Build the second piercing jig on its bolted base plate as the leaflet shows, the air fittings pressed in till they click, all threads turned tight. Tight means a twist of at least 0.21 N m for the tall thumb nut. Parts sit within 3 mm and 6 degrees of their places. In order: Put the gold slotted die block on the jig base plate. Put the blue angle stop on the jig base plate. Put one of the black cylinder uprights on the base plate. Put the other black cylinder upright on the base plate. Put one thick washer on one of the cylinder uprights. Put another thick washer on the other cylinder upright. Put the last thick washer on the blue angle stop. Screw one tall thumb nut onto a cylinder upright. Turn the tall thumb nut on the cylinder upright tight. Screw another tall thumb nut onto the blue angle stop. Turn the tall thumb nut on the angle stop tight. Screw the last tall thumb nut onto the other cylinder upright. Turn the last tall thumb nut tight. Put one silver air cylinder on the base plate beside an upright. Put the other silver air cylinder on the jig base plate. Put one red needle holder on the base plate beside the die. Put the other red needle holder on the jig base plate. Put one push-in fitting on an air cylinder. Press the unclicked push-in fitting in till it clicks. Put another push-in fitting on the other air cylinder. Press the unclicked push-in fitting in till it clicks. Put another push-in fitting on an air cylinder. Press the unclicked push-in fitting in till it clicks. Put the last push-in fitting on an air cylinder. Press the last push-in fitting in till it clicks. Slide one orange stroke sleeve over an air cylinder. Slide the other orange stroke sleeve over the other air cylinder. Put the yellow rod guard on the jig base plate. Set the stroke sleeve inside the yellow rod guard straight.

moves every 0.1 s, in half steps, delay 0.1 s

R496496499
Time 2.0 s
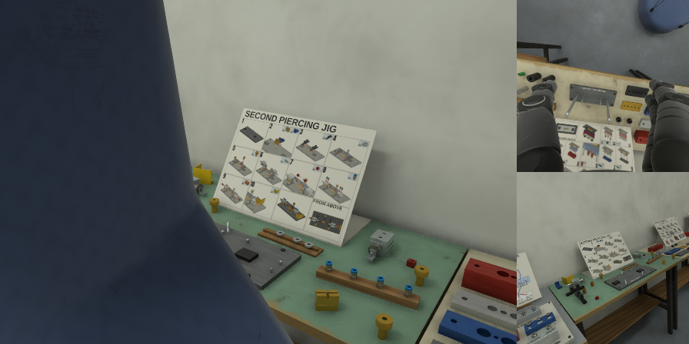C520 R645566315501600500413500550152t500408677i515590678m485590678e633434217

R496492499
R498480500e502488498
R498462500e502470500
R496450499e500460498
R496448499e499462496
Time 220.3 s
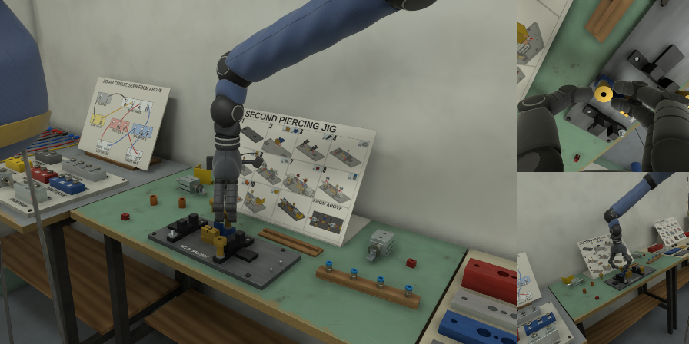C520 R481612496500600500506500400028t500474658i515525660m485524660e557475439

R496496499500410500500
R498498498500412500500
R498496498500412500500e496482509
R498498498500412500500
R496496499500412500500
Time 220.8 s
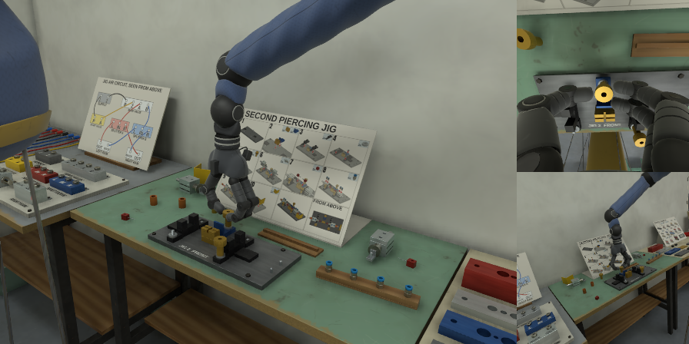C520 R481612496500600500580500440028t500474658i515525660m485524660e556470442

R496496497500412500500e494484511
R496496497500412500500
R498498498500412502500
R498498498500414502500e497482507
R499498496500424500500
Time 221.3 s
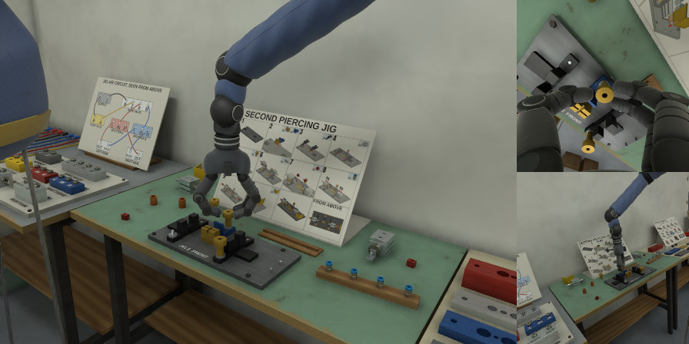C520 R481612495500600500598500521028t500474658i515525660m485524660e555465445

R498496498500438500500
R498496498500464500500
hold
hold
Rt500505500i500496500m500496500
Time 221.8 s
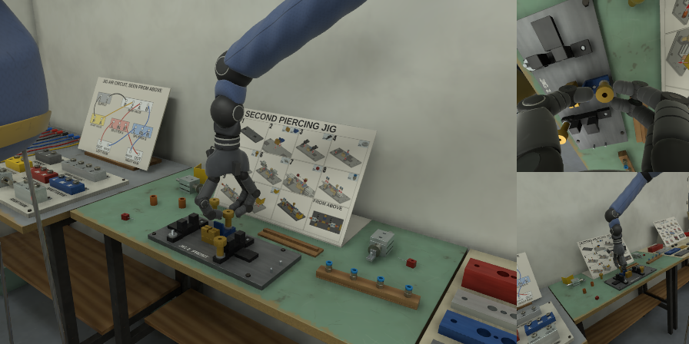C520 R481612495500600500583500556028t500474658i515525660m485524660e554462447

R498498500500502500500t500506500m500495500
R498498500500506500500i500495500
R498496500500512498500t500499500i500495500m500495500
R498496500500528498500i500499500m500500501
R496498499500548500500t500505497i500496498m500496498
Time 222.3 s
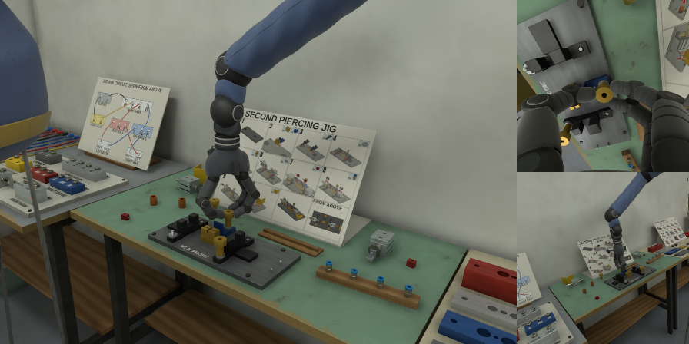C520 R481612495501600500587499549020t500477659i515520660m485520660e554462447

R496498499500568500500t500513493i500491495m500490494
R496498499500584500500t500518490i500486493m500485492e507518487
R496496499500592498500t500516491m500485492
R496496499500592498500t500517491i500485493m500483492
R496496499500592500500e507518485
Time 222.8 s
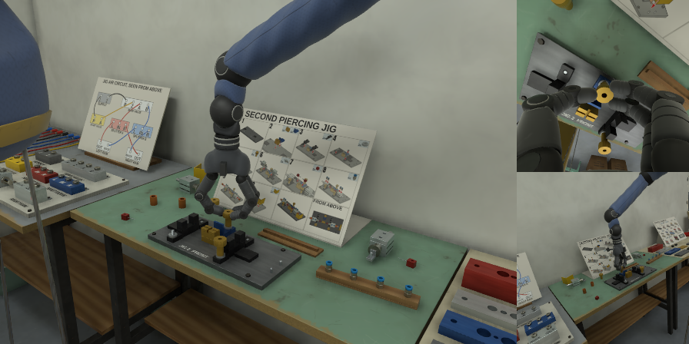C520 R481612496501600500597499477017t500480657i515519660m485520660e555467445

R498496498502592500500i500484492m500483491
R498498498502590500500
R496498497502590500500e507516485
R496496497500592500500
R496496497500592500500
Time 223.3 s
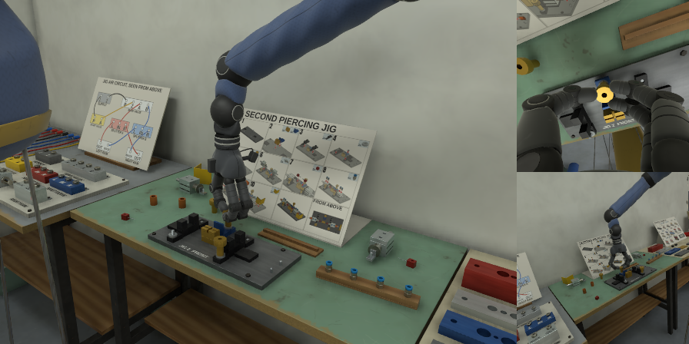C520 R482612496501600500544499410017t500480658i515519660m485520661e556471442

R496496497502592500500
R497496495502592498500e507516483
R497496495502592498500
R494496497502590500500
R494496497502590500500e505516485
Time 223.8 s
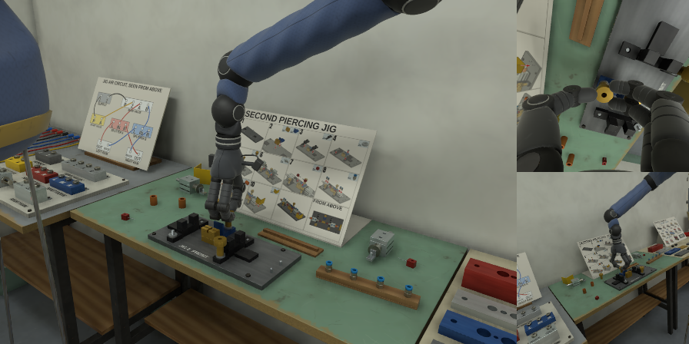C520 R482612496500600500457500410017t500480658i515519660m485519661e557476438

R494496497502592498500
R494496497500592498500
R494496497500592498500e504512489
R494496497502592498500
R494496497500590498500
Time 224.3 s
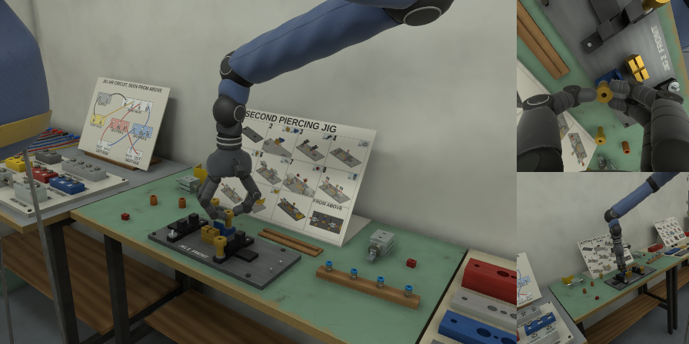C520 R482612495500600500401500485017t500480658i515519660m485519661e558481434

R494496497500590498500e501514492
R494496497500592498500
R494496497500592498500
R494496499500592498500e499514494
R494496499501594496500
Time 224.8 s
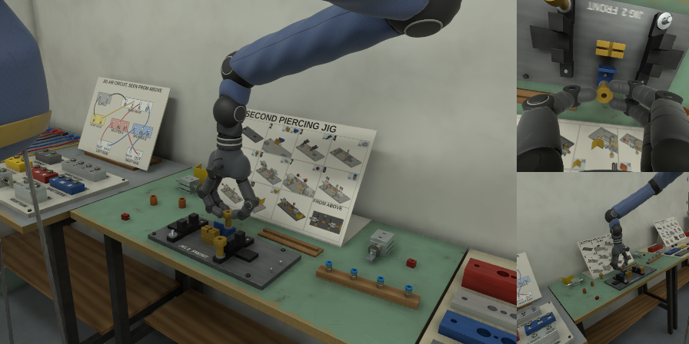C520 R482612495499600500425499567016t500480658i515516660m485521661e559485431

R496496501501594496500
R497494504500592498500e499510496
R499494504498588500500i500493495m500481490
R501494504500568500500
R502494502500544500500
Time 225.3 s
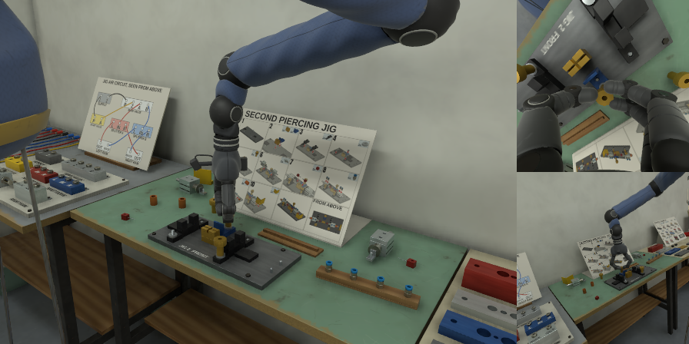C520 R481612495500600500496500600012t500481658i515510657m485521661e558489431

R502494502500534500500i500497498
R504494501500532500500t500518490i500496499m500477489
R498498498500492500500
R498498498500480500500
hold
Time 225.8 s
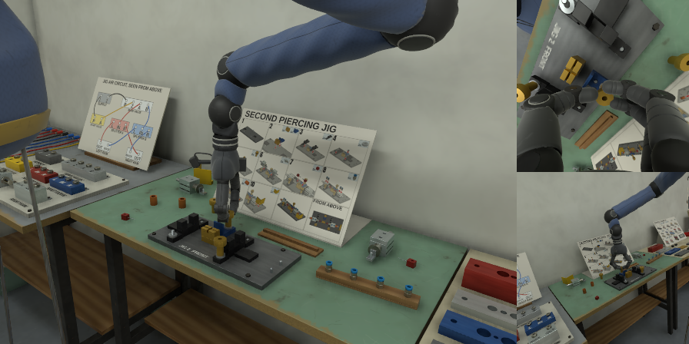C520 R480612495501600500506500600011t500481658i515508657m485522661e558490431

Rt500518489i500498499m500476487
hold
R500498498500502500500
R500498500500510500500
R500500500502516500500
hold
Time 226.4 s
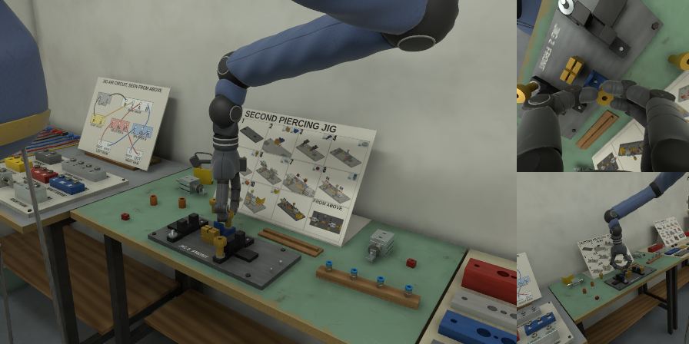C520 R481612495500600500512500599011t500481658i515508657m485522661e558490431

Ri500499500
hold
R498500500500502500500
hold
hold
R498498500500500500500t500518488i500500501m500475486
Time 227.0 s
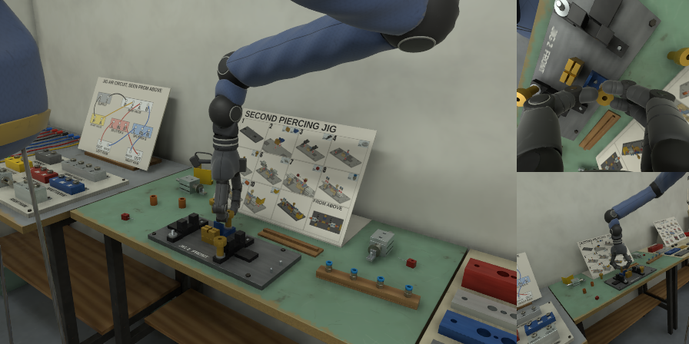C520 R481612495500600500515500599011t500481658i515508657m485522661e558490430

hold
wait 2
R498496500500500500500
hold
hold
Ri500501502
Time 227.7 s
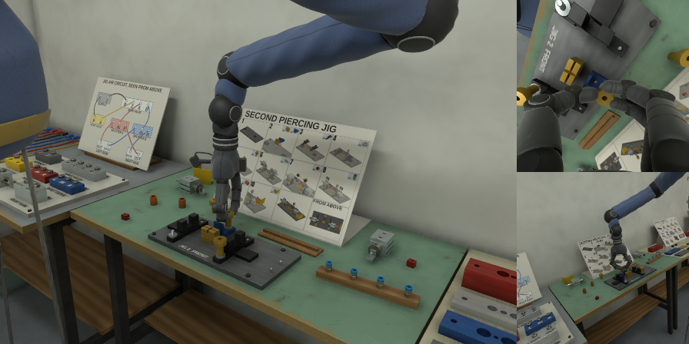C520 R481612495501600500514500599011t500481659i515508658m485522661e558490431

Rt500517489m500478488
R498498500t500508495i500500501m500489495
R498498500502502500500t500499500i500500499m500499500
Rm500499500
Rt500501500m500499500
R498482498
R498460498500498500500e508472500
R498462498m500497499e507466503
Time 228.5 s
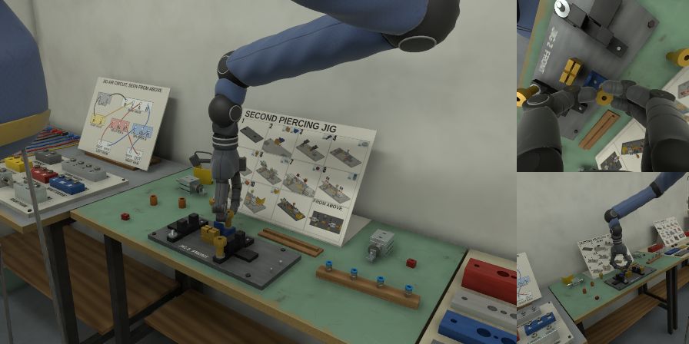C520 R481610495500600500514499599013t500480659i515508657m485523662e559488430

R498480500i500505501m500497499
Rt500501500i500507502m500495499
Ri500506503
R498498500500498500500t500499500i500506502m500499499
R495492503500484500500t500490500i500513501m500509499
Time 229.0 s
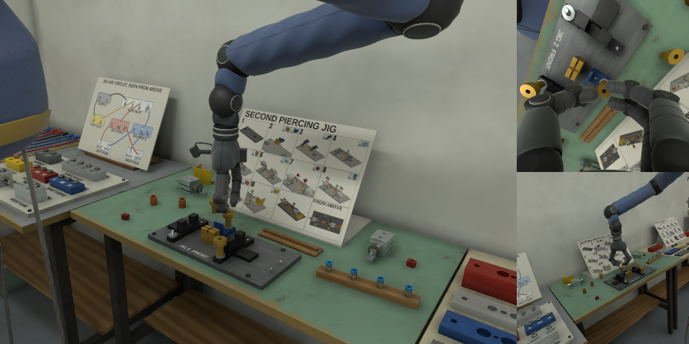C520 R481606495500600501513499599012t500482659i515514659m485518661e559485431

R495486507500464500500t500486501i500516501m500513500e499468518
R494486511500448500500t500489500m500511500e498458524
R493490515500440500500e492476523
R491496515498438500500t500498500i500502500
R493498515500438500500t500499500
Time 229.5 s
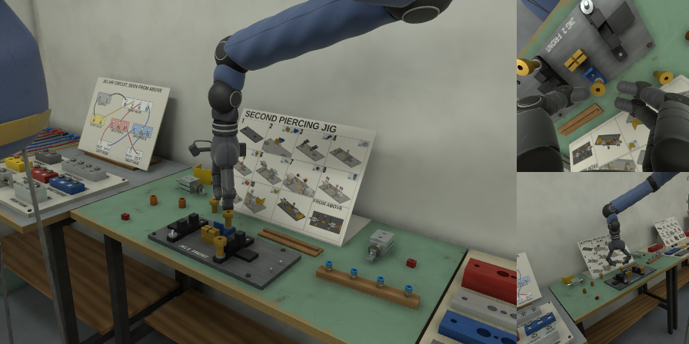C520 R480604498500600501476499597039t500468659i515531660m485530660e558479436

R493498515500438500500
R493496515500438500500e495490513
R493496515500438500500e493488517
R491496515500438500500e493492515
R491498515500438500500e493492515
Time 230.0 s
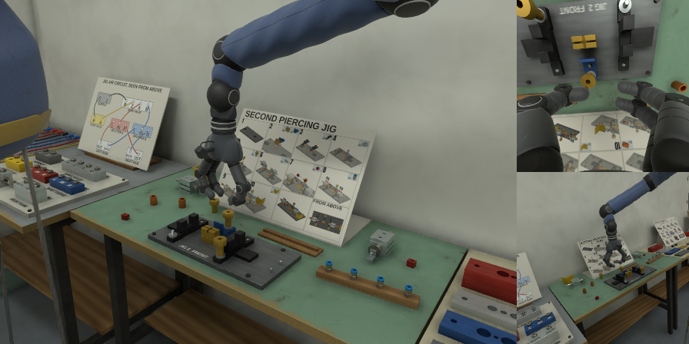C520 R478604502500600500425500566041t500467659i515531660m485531660e556477441

R493498515500438500500e493490515
R493496515500438500500e496490511
R493496515500438500500e493492513
R493498515500438500500e493490515
R491498517500438500500e493490515
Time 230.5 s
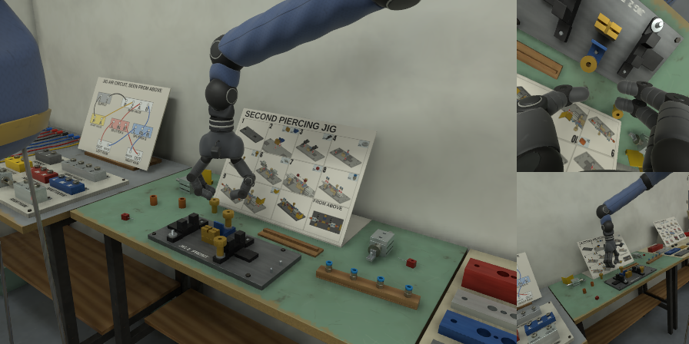C520 R477604507500600500400500505041t500467659i515531660m485531660e553473447

R491496517502438500500e491492515
R493496515500438500500e491488517
R493496513500438500500e491492515
R493496515502438500500e491488515
R491498515500438500500e493490513
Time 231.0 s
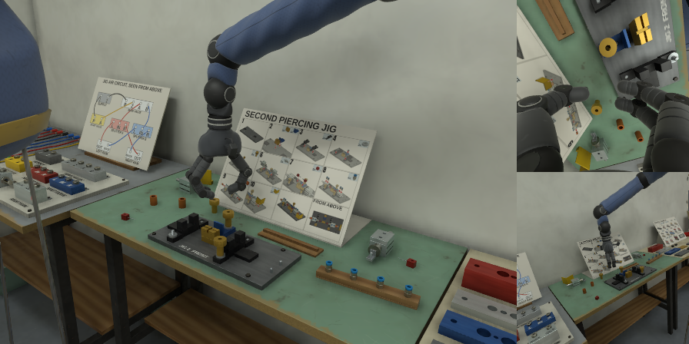C520 R475604512500600500412500452041t500467659i515531660m485531660e550471451

R491496515500438500500e492502511
R493496515500438500500e495504507
R493498515500438500500e492498513
R493498515502438500500e489490516
R491496517502438500500
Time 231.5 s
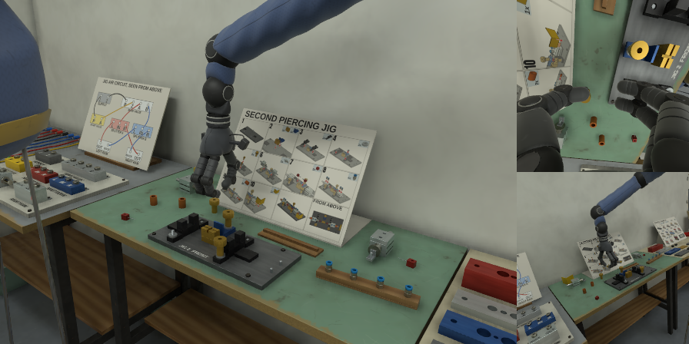C520 R474604516500600500456500410041t500467659i515531660m485531660e548469455

R491496515500438500500
R492498513500438500500
R493496515500438500500
R495496515500438500500e486480520
R493496515500438500500e489482516
